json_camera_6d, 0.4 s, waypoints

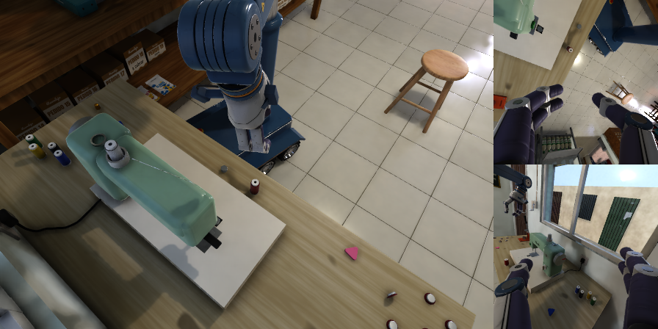R -482 -518 739, 7 89 -45, -95 -8 -30, 126, tips 0 -75 146, 12 74 147, -12 74 147. L 27 -66 528, 23 28 93, 19 -95 24, 43, tips 0 33 145, 12 -27 147, -12 -27 147. Camera 813, 3 -54 -84
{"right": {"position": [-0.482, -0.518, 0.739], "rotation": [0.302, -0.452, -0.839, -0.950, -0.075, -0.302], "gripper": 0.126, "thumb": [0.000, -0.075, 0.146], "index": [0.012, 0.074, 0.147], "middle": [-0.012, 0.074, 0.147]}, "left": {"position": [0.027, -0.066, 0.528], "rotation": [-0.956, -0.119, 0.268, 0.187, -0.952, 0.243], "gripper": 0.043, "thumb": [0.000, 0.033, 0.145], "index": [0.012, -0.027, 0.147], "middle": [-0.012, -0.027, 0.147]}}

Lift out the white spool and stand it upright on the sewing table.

{"right": {"position": [-0.482, -0.519, 0.739], "rotation": [0.303, -0.453, -0.838, -0.950, -0.075, -0.303], "gripper": 0.126, "thumb": [0.000, -0.075, 0.146], "index": [0.012, 0.074, 0.147], "middle": [-0.012, 0.074, 0.147]}, "left": {"position": [-0.042, -0.066, 0.537], "rotation": [-0.853, -0.357, 0.381, 0.466, -0.850, 0.245], "gripper": 0.037, "thumb": [0.000, 0.029, 0.145], "index": [0.012, -0.027, 0.147], "middle": [-0.012, -0.027, 0.147]}}
